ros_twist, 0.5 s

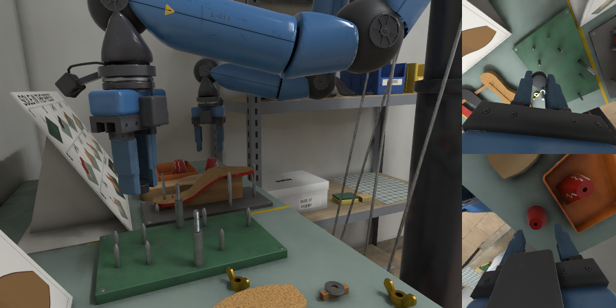R 412 -328 904, 0 0 -100, 93 -37 0, 56. L 593 166 961, 0 0 -100, -60 -80 0, 26. Base. Camera 561 589 1083, -22 -95 -21, -97 23 -3

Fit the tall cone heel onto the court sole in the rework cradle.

right_twist: {linear: {x: -0.006, y: 0.009, z: -0.099}, angular: {x: 0.00, y: 0.00, z: -0.02}}
right_gripper: {position: 0.056}
left_twist: {linear: {x: 0.000, y: 0.000, z: 0.000}, angular: {x: 0.00, y: 0.00, z: 0.00}}
left_gripper: {position: 0.000}
cmd_vel: {linear: {x: 0.000, y: 0.000}, angular: {z: 0.000}}
